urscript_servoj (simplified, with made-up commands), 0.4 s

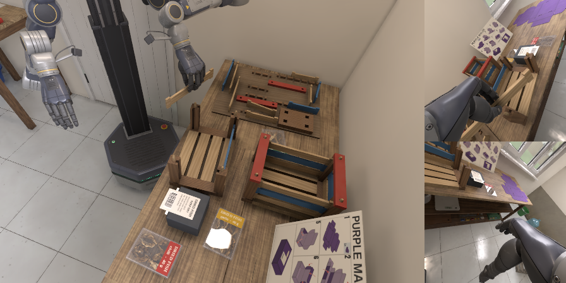R joints 83 28 -77 139 27 -103 18, 357 -235 193, 0 0 -100, 100 0 0, 96, tips 15 -12 123, 21 106 124, 4 106 125, -13 107 122, -28 104 102. L joints 51 100 -88 122 60 -84 87, 453 175 262, 3 1 -100, -98 -22 -3, 3, tips 15 -37 124, 21 -56 126, 4 -54 125, -13 -50 122, -28 -52 110. Torso joints 576. Base. Camera 1102 -83 826, -54 31 -78, 43 90 6
right: servoj([1.4460, 0.4883, -1.3405, 2.4341, 0.4649, -1.8039, 0.3180])
right: rq_move(0)
right: set_thumb([0.015, -0.012, 0.123])
right: set_index([0.021, 0.106, 0.124])
right: set_middle([0.004, 0.106, 0.125])
right: set_ring([-0.013, 0.107, 0.122])
right: set_little([-0.028, 0.104, 0.102])
left: servoj([0.8830, 1.7373, -1.5311, 2.1240, 1.0542, -1.4654, 1.5134])
left: rq_move(247)
left: set_thumb([0.015, -0.037, 0.124])
left: set_index([0.021, -0.056, 0.126])
left: set_middle([0.004, -0.054, 0.125])
left: set_ring([-0.013, -0.050, 0.122])
left: set_little([-0.028, -0.052, 0.110])
set_torso([0.576])
set_base([0.000, 0.000, 0.0000])

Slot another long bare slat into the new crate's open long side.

right: servoj([1.4478, 0.4882, -1.3394, 2.4347, 0.4670, -1.8041, 0.3167])
left: servoj([0.8401, 1.6774, -1.6087, 2.1134, 0.9584, -1.4131, 1.5136])
left: rq_move(255)
left: set_thumb([0.014, -0.053, 0.118])
left: set_index([0.020, -0.045, 0.122])
left: set_middle([0.004, -0.051, 0.123])
left: set_ring([-0.012, -0.047, 0.120])
left: set_little([-0.028, -0.051, 0.110])
set_base([0.000, 0.000, -0.0002])
